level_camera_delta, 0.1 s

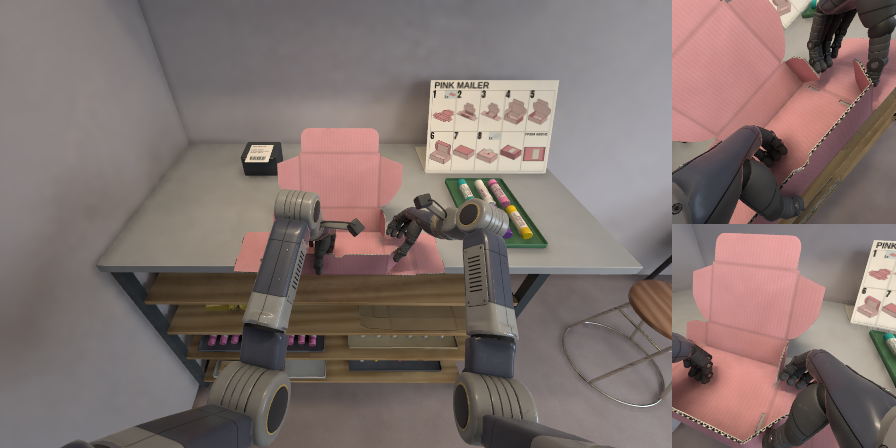R 141 528 524, -54 84 0, 0 0 100, 70, tips 11 -6 123, 21 79 126, 4 79 125, -12 80 122, -28 83 109. L -30 556 488, -3 99 -13, -25 -14 -96, 59, tips 15 -7 124, 21 -82 125, 4 -80 125, -12 -76 122, -28 -78 109. Base. Head 0 42. Camera 1427, 0 67 74, 100 0 0

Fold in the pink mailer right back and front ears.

R485500506500500508464t505535500i500484497m500495499r500495500l500494500 L499510496496500501498t500498500i500501501m500500500r500500500l500500500 B500500500 E500501
